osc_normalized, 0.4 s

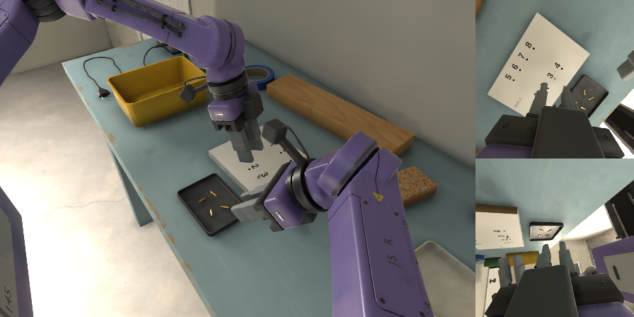R 458 -51 909, -36 63 -69, -87 -50 0, 20. L 539 71 903, 14 -24 -96, -87 -50 -1, 30. Camera 282 -367 1332, 35 66 -66, 87 -50 -4

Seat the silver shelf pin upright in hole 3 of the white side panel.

[0.000, 0.000, 0.000, 0.000, 0.000, 0.000, 0.58, -0.054, 0.094, 0.100, 0.000, 0.000, 0.000, 0.37]
